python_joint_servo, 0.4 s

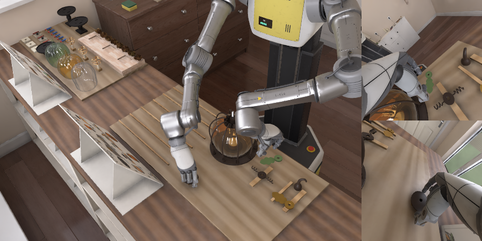R joints 59 6 -36 45 55 -55 -28, 791 31 804, 2 1 -100, 53 85 2, 41, tips 13 12 129, 16 90 131, 7 47 80, -11 43 71. L joints 76 47 -86 92 111 -98 -140, 562 235 873, 0 -4 -100, 95 -30 1, 19, tips 16 -26 122, 17 -76 123, 7 -47 80, -11 -43 71. Torso joints 737. Base. Camera 1386 620 1903, -51 -51 -69, -63 77 -10
right.servo_j([1.035, 0.097, -0.627, 0.787, 0.965, -0.967, -0.486])
right.gripper.move(0.041)
right.move_thumb(0.013, 0.012, 0.129)
right.move_index(0.016, 0.090, 0.131)
right.move_middle(0.007, 0.047, 0.080)
right.move_ring(-0.011, 0.043, 0.071)
left.servo_j([1.328, 0.826, -1.506, 1.613, 1.944, -1.714, -2.441])
left.gripper.move(0.019)
left.move_thumb(0.016, -0.026, 0.122)
left.move_index(0.017, -0.076, 0.123)
left.move_middle(0.007, -0.047, 0.080)
left.move_ring(-0.011, -0.043, 0.071)
torso.move(0.737)
base.move(0.000, 0.000, 0.000)

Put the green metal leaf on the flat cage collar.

right.servo_j([1.033, 0.092, -0.623, 0.764, 0.982, -0.946, -0.516])
right.move_index(0.017, 0.090, 0.131)
right.move_middle(0.007, 0.047, 0.079)
right.move_ring(-0.011, 0.043, 0.070)
left.servo_j([1.260, 0.872, -1.566, 1.746, 1.898, -1.620, -2.331])
left.move_thumb(0.015, -0.026, 0.122)
left.move_ring(-0.011, -0.043, 0.070)
